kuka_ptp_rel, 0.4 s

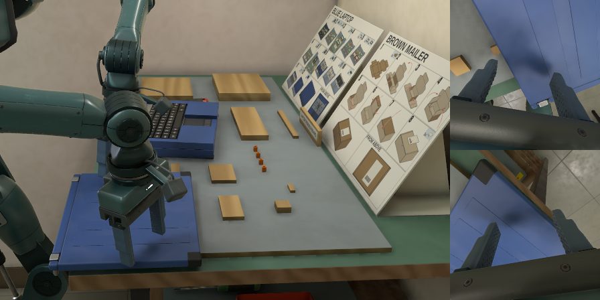R joints 72 61 -82 85 -90 75 -135, 498 -357 48, 5 17 -98, -39 -90 -18, 70. L joints 95 -4 -113 83 -77 63 59, 391 -106 55, -6 -9 -99, -39 -92 10, 70. Torso joints 417. Base. Camera 680 -1107 506, -8 93 -37, 99 10 3

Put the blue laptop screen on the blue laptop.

R: PTP_REL {A1 -1.56, A2 -0.65, A3 -0.43, A4 -0.72, A5 -0.60, A6 -1.87, A7 -0.18}
L: PTP_REL {A1 -1.42, A2 -0.77, A3 -0.80, A4 -1.48, A5 -0.70, A6 -0.75, A7 -0.43}
